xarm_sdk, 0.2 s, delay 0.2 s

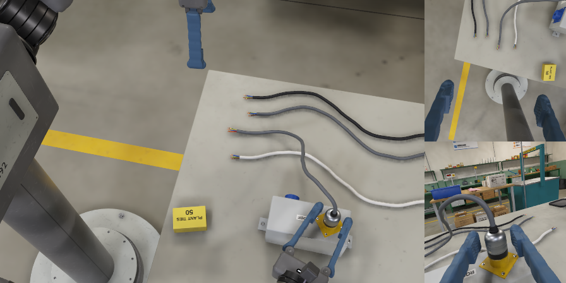R 721 79 129, 27 96 -7, 96 -27 1, 47. L 399 287 361, 0 0 -100, 16 -99 0, 124. Camera 638 -318 1110, -18 45 -87, 96 28 -5
right.set_servo_cartesian([721.1, 78.6, 129.3, 174.4, -86.1, 79.9])
right.set_gripper_position(323)
left.set_servo_cartesian([398.7, 287.3, 360.7, 179.9, 0.0, 9.3])
left.set_gripper_position(850)

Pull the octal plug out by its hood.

right.set_servo_cartesian([723.6, 85.9, 128.6, 174.6, -86.0, 79.5])
right.set_gripper_position(48)
left.set_servo_cartesian([398.8, 287.2, 360.7, 179.9, 0.0, 9.3])
